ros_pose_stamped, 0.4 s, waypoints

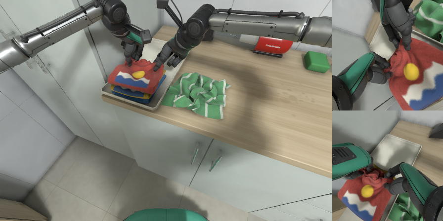R 584 34 945, -21 60 -77, 93 -12 -35, 0, tips 14 41 123, 25 54 124, 8 58 125, -10 43 56, -22 41 51. L 613 129 946, -2 33 -94, -84 51 20, 0, tips 18 -41 123, 24 -57 126, 6 -52 123, -10 -43 56, -22 -41 51. Base. Head 0 46. Camera 130 0 1294, 61 0 -80, 0 -100 0
right_pose: {position: {x: 0.5841, y: 0.0338, z: 0.9451}, orientation: {x: -0.742, y: -0.577, z: -0.109, w: 0.323}}
right_gripper: {position: 0.0000}
right_thumb: {thumb_x: 0.0144, thumb_y: 0.0410, thumb_z: 0.1232}
right_index: {index_x: 0.0247, index_y: 0.0540, index_z: 0.1238}
right_middle: {middle_x: 0.0076, middle_y: 0.0575, middle_z: 0.1246}
right_ring: {ring_x: -0.0102, ring_y: 0.0428, ring_z: 0.0560}
right_little: {little_x: -0.0218, little_y: 0.0415, little_z: 0.0509}
left_pose: {position: {x: 0.6125, y: 0.1288, z: 0.9456}, orientation: {x: -0.471, y: 0.866, z: 0.155, w: 0.071}}
left_gripper: {position: 0.0000}
left_thumb: {thumb_x: 0.0180, thumb_y: -0.0412, thumb_z: 0.1231}
left_index: {index_x: 0.0244, index_y: -0.0568, index_z: 0.1257}
left_middle: {middle_x: 0.0061, middle_y: -0.0518, middle_z: 0.1230}
left_ring: {ring_x: -0.0101, ring_y: -0.0428, ring_z: 0.0563}
left_little: {little_x: -0.0218, little_y: -0.0415, little_z: 0.0508}
base: {forward: 0.0000, left: 0.0000, turn_left: 0.000}
head: {pan: 0.001, tilt: 0.801}

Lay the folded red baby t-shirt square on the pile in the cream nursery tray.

right_pose: {position: {x: 0.5845, y: 0.0329, z: 0.9376}, orientation: {x: -0.742, y: -0.580, z: -0.112, w: 0.316}}
right_thumb: {thumb_x: 0.0210, thumb_y: 0.0800, thumb_z: 0.0992}
right_index: {index_x: 0.0196, index_y: 0.0369, index_z: 0.1151}
right_middle: {middle_x: 0.0044, middle_y: 0.0367, middle_z: 0.1136}
right_ring: {ring_x: -0.0104, ring_y: 0.0424, ring_z: 0.0562}
right_little: {little_x: -0.0211, little_y: 0.0406, little_z: 0.0516}
left_pose: {position: {x: 0.6141, y: 0.1284, z: 0.9385}, orientation: {x: -0.476, y: 0.865, z: 0.136, w: 0.081}}
left_thumb: {thumb_x: 0.0168, thumb_y: -0.0515, thumb_z: 0.1182}
left_index: {index_x: 0.0220, index_y: -0.0493, index_z: 0.1223}
left_middle: {middle_x: 0.0055, middle_y: -0.0511, middle_z: 0.1220}
left_ring: {ring_x: -0.0101, ring_y: -0.0413, ring_z: 0.0603}
left_little: {little_x: -0.0209, little_y: -0.0400, little_z: 0.0559}
base: {forward: -0.0001, left: -0.0001, turn_left: 0.000}
